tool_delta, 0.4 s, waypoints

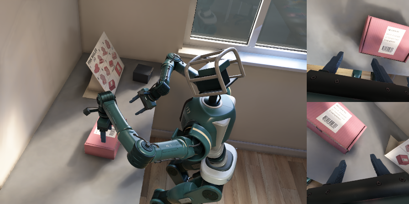R -11 1036 1191, -65 75 9, -49 -50 71, 65. L -132 982 929, 0 100 -1, 20 1 98, 75. Base. Camera 2031, 6 64 77, 100 -9 0

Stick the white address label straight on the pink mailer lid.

done
